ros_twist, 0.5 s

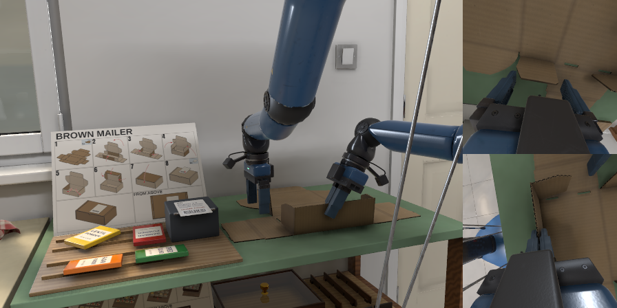R 426 27 53, 1 51 -86, 100 0 1, 7. L 607 154 36, 1 0 -100, -100 1 -1, 94. Base. Camera -428 517 376, 95 -27 -17, -28 -96 -4

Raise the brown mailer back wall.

right_twist: {linear: {x: 0.000, y: 0.000, z: 0.000}, angular: {x: 0.00, y: 0.00, z: 0.00}}
right_gripper: {position: 0.000}
left_twist: {linear: {x: -0.006, y: -0.063, z: -0.008}, angular: {x: 0.00, y: 0.00, z: -0.02}}
left_gripper: {position: 0.094}
cmd_vel: {linear: {x: 0.000, y: 0.000}, angular: {z: 0.000}}
